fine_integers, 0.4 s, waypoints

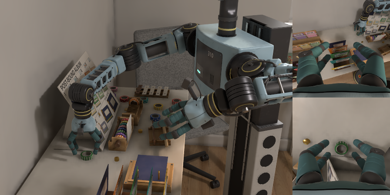R 564 -47 50, 0 1 -100, 96 -28 0, 56, tips 19 -36 131, 19 36 131, -19 36 131, -19 -36 131. L 400 330 317, 65 -54 -53, -64 -77 0, 56, tips 19 36 131, 19 -36 131, -19 -36 131, -19 36 131. Base. Camera 731 1186 814, -28 -86 -42, -95 31 0
56436,-4654,5002,-25025,-18816,-156,5629,1857,-3614,13090,1857,3635,13084,-1857,3608,13127,-1857,-3646,13101,40042,32996,31735,23441,-8496,12983,5630,1857,3638,13102,1857,-3611,13095,-1857,-3621,13104,-1857,3634,13098,0,0,0

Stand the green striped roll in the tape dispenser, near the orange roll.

56574,-4780,1796,-25032,-18833,-186,5669,1857,-3615,13094,1857,3665,13086,-1857,3638,13129,-1857,-3720,13117,40053,33001,31727,23441,-8504,12989,5679,1857,3661,13103,1857,-3655,13022,-1857,-3633,13097,-1857,3669,13099,1,-8,-1
